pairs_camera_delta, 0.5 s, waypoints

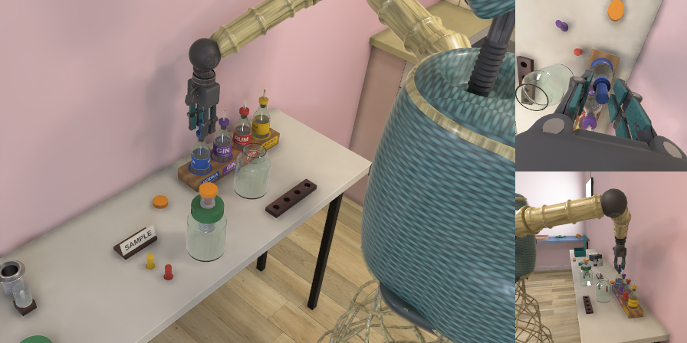R -161 -134 1712, -9 77 63, -73 -48 48, 37. Base. Camera 1197, 8 -77 -63

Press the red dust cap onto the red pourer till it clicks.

position x=-5 y=-30 z=-49 | base forward=+0 left=+0 turn_left=+0.0
